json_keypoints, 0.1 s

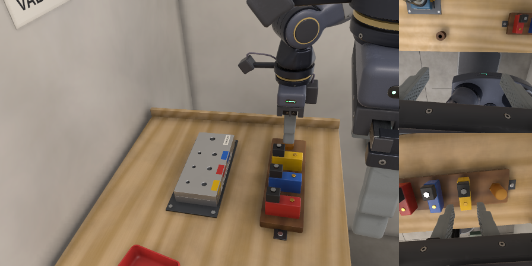R 454 -146 114, 0 0 -100, 7 -100 0, 34. L 359 178 328, 0 0 -100, 0 -100 0, 110. Base. Camera 404 423 540, 32 -74 -60, -94 -33 -10
{"right": {"points": [453.8, -145.7, 234.2, 451.9, -119.0, 114.2, 455.6, -173.0, 114.3]}, "left": {"points": [358.8, 178.4, 448.4, 358.7, 113.5, 328.4, 358.6, 243.5, 328.4]}, "base": [0.0, 0.0, 0.000]}

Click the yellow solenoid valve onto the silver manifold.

{"right": {"points": [455.4, -144.6, 223.6, 453.8, -117.9, 103.5, 457.4, -171.9, 103.6]}, "left": {"points": [358.7, 178.4, 448.4, 358.6, 113.3, 328.4, 358.5, 243.3, 328.3]}, "base": [-0.1, -0.1, 0.000]}
